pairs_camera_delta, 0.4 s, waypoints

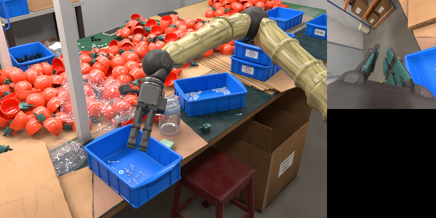R -64 84 910, -20 90 -37, -11 36 93, 20. Camera 783, -2 -85 -52

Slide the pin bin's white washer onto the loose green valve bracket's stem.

position x=-35 y=+28 z=+97 rotation rx=+25.6 ry=-4.2 rz=+4.7
